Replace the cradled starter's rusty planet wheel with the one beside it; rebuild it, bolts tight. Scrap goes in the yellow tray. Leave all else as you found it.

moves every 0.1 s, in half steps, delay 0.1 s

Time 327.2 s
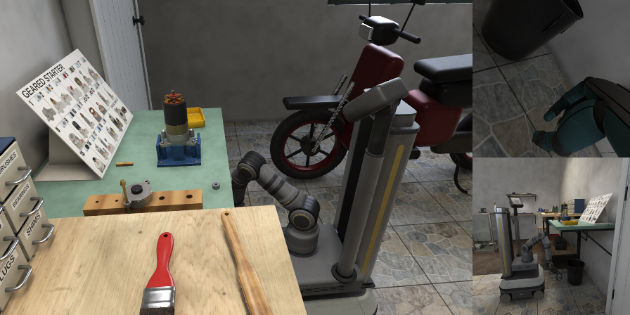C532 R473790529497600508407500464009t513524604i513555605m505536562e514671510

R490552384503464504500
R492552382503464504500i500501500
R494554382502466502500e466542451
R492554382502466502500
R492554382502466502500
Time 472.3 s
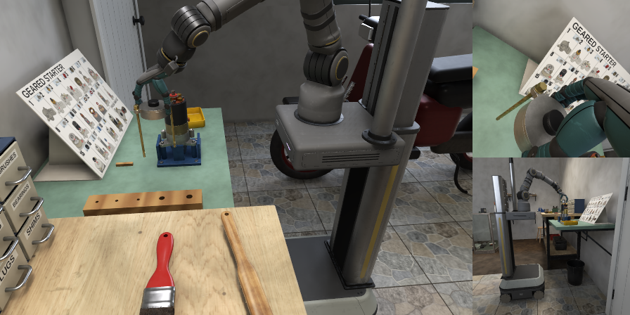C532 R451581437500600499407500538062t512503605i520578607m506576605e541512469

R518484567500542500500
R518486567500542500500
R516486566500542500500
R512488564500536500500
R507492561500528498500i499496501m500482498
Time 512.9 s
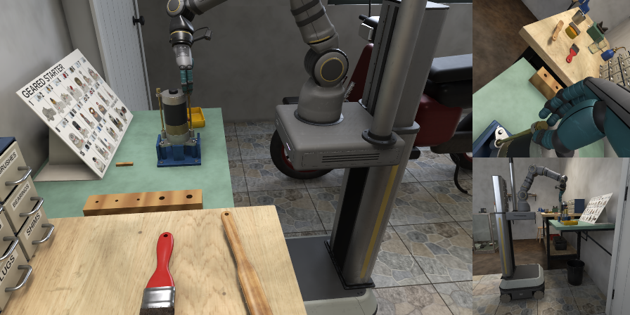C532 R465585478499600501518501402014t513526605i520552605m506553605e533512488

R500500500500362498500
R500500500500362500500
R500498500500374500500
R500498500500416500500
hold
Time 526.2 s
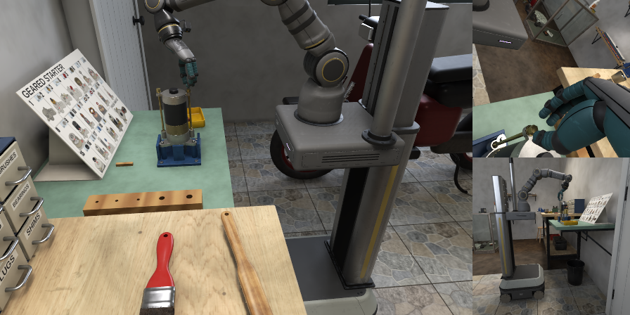C532 R466580478499600500568501427015t512525605i520553605m506553606e523519484

R500500500498396500500e472526497
R500498500500440500500
R500498502500478500500
hold
hold
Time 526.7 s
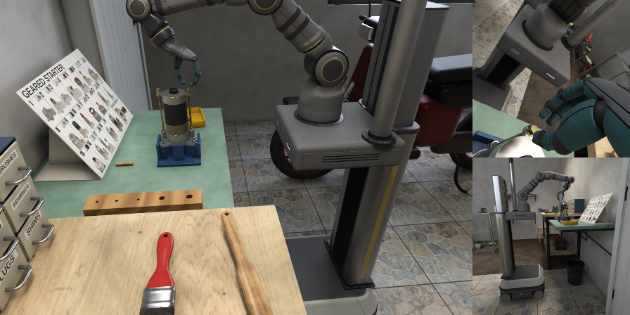C532 R466580478500600500597500475015t512525605i520553605m506553606e517524483

B501500500
B510500500
B525500500
B539500500
B544500500
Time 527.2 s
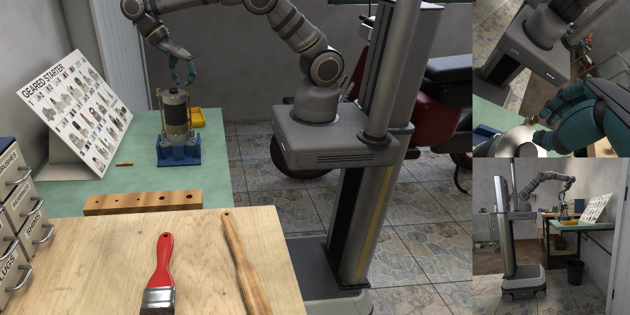C532 R460580477500600500597500475015t512525605i520553605m506553606e512525482

B540500500
B528500500
hold
hold
hold
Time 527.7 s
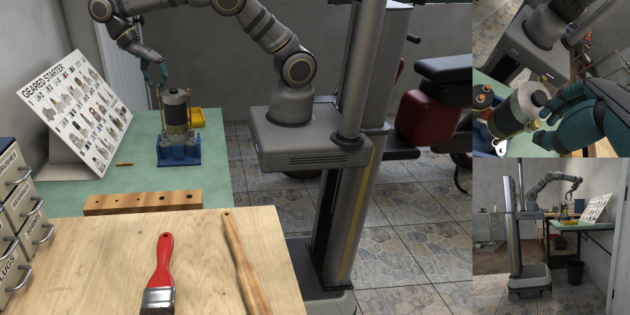C532 R444580476500600500597500475015t512525605i520553605m506553606e495525481

hold
hold
hold
hold
R500512502
R500524504e497502512
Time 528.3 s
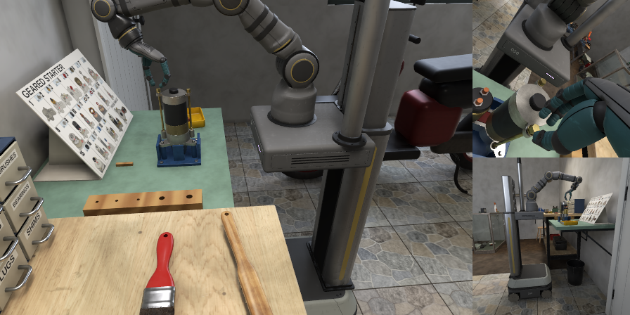C532 R445580476500600500597500475015t512525605i520553605m506553606e496525481

R500528504
R500520502t500503500i500497500m500497500
Rt500505500i500495500m500494500
Rt500505500
Rt500505500i499495500m500494500
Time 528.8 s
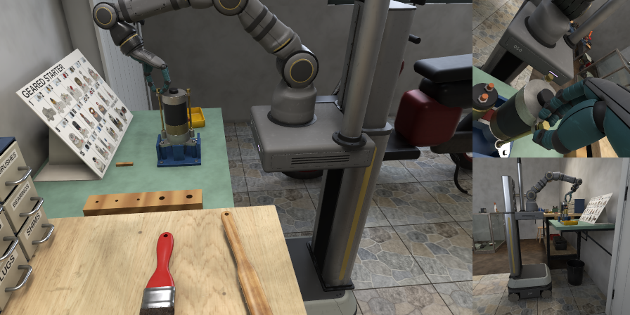C532 R445584476500600500597500475011t512527605i521551605m506551606e495525482

Rt500500499i499495500m500494500
Rt500499500i500495500m500499500
Rt501505498i500499499m499498498
Rt501511497i499498498m499497497
Rt501513496i499498498m499495497
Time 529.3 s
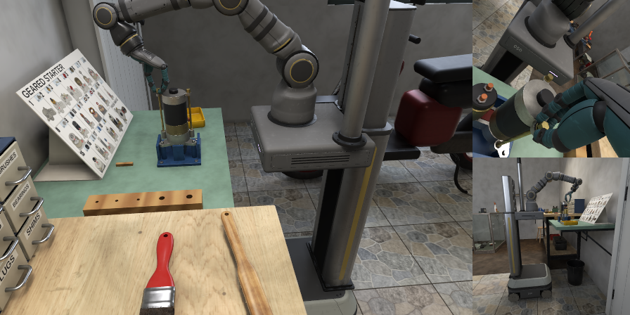C532 R445584476500600500597500475006t513527605i521546606m506547606e495525482

Rt500510498m500497499
R500500502500508500500t500508498
R500502502500546500500i499496499m500499500
R502504502500590500500t500509497m500498500
R502504502500620500500t501510496m500498499
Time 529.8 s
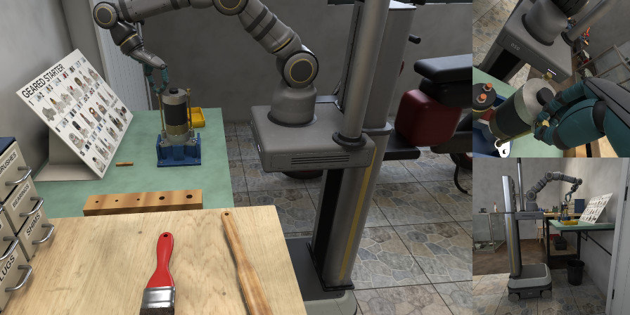C532 R445584476500600500594500467003t513530605i520547605m505545605e496525483

R500504502500632500500t501512496i499495498m500497499
R500502502500634500500
R500502502500634500500
R502502502498634500500m500496499
R502504502498634500500
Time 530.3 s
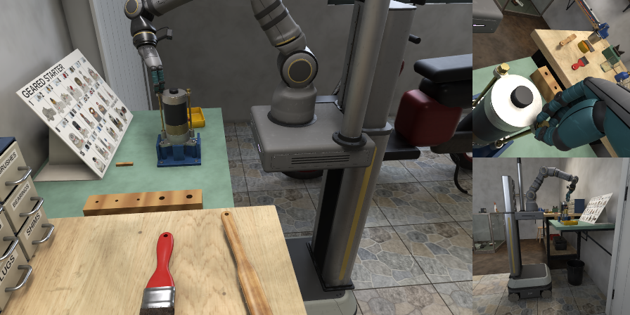C532 R445584476499600501524501403002t512530604i520546605m505545604e509514487

R502504502498634500500
R502504502500632498500
R502504500500624498500
R502504500500618498500
R502504500500604500500
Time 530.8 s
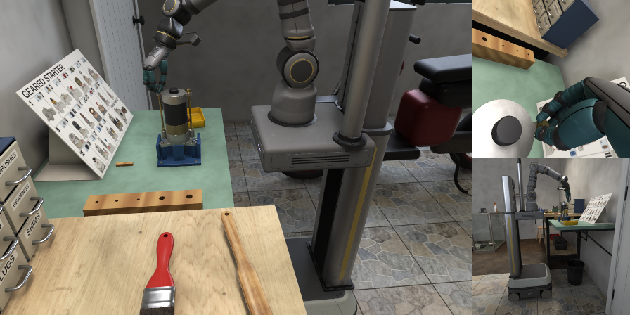C532 R445584476500600501429501429002t512530604i521546605m505545604e532506487

R502504500500592502500
R500504498498580502500
R500504498498576500500
R500504498498576500500
R500504498500578500500
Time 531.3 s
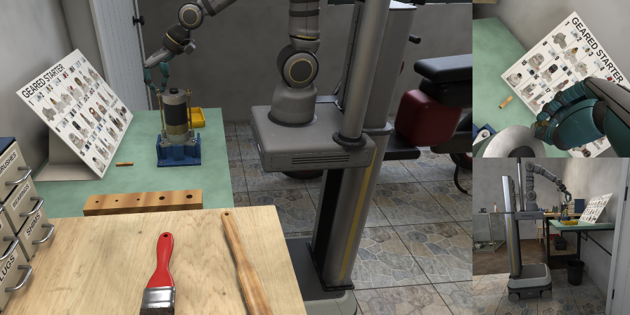C532 R445584476500600500400500494002t512531604i521546605m505545604e542505486

R500504498500582500500
R498504500500596500500
R498504500500614500500
R498504500500626500500
R498504500500632500500
